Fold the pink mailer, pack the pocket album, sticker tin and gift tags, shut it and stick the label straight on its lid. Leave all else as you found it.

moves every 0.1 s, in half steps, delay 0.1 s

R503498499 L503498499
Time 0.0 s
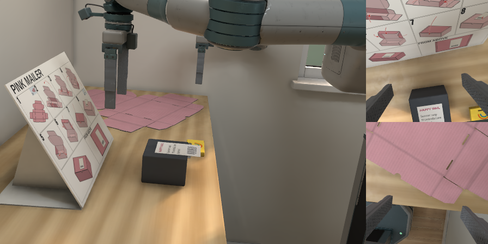C519 R522591643500600500504500600128e582551696 L465577499500600500504500600128e528517441

B500503495
B500510483
B500519466
R502496494 B501527451
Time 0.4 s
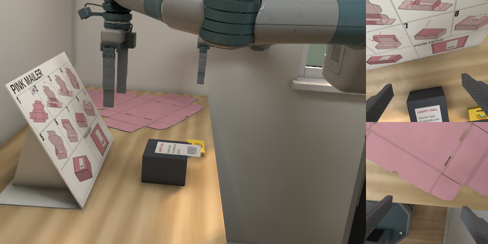C519 R525592645500600500508500600128e585551696 L464577503500600500508500600128e526517442

B501533440
B501537433
B501538431
B502536434
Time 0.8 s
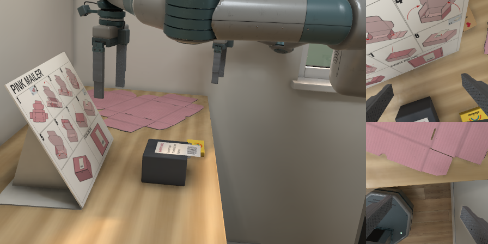C519 R544591650500600500526500597128e610551690 L457577521500600500526500597128e509517450

L501498498 B501532442
B501525454
B500516470
B500507487
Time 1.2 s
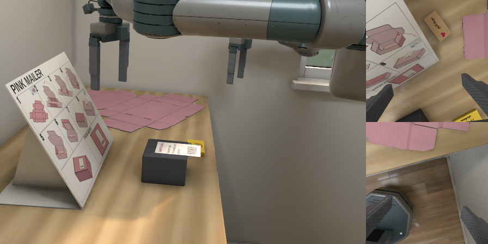C519 R560591652500600500541500591128e634551681 L454577538500600500541500591128e492517462

hold
hold
hold
hold
